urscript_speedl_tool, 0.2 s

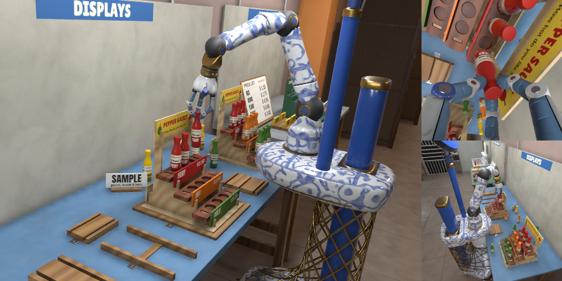R -16 372 1413, -17 98 11, -85 -20 48, 18, tips 0 -17 146, 15 8 147, -15 9 146. Base. Camera 715, 3 32 95, 100 -9 0

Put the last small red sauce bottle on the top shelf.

speedl(in_tool([0.065, -0.007, 0.093, 0.01, 0.01, -0.07]), a=5)
rq_move(248)
set_thumb([0.000, 0.000, 0.000])
set_index([-0.005, -0.001, -0.003])
set_middle([0.000, 0.000, 0.000])
set_base([0.000, 0.000, 0.00])
